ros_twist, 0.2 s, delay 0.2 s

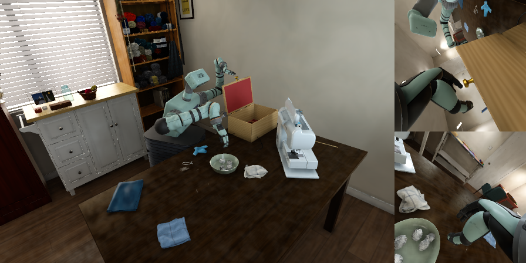R 531 -375 206, 1 4 -100, 68 -73 -2, 38, tips 13 14 104, 18 65 105, 3 65 105. L 404 335 413, 93 -8 -37, 4 99 -11, 22, tips 13 -15 104, 13 -63 105, 5 -37 62. Base. Camera 852 -1369 845, -38 80 -47, 92 39 -8

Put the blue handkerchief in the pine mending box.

right_twist: {linear: {x: -0.038, y: -0.165, z: -0.024}, angular: {x: 0.02, y: -0.03, z: -0.26}}
right_gripper: {position: 0.038}
right_thumb: {thumb_x: 0.000, thumb_y: 0.000, thumb_z: 0.000}
right_index: {index_x: 0.000, index_y: 0.000, index_z: 0.000}
right_middle: {middle_x: 0.000, middle_y: 0.000, middle_z: 0.000}
left_twist: {linear: {x: 0.000, y: 0.002, z: -0.001}, angular: {x: 0.00, y: 0.00, z: 0.00}}
left_gripper: {position: 0.022}
left_thumb: {thumb_x: 0.000, thumb_y: 0.000, thumb_z: 0.000}
left_index: {index_x: 0.000, index_y: 0.000, index_z: 0.000}
left_middle: {middle_x: 0.000, middle_y: 0.000, middle_z: 0.000}
cmd_vel: {linear: {x: 0.000, y: 0.000}, angular: {z: 0.00}}
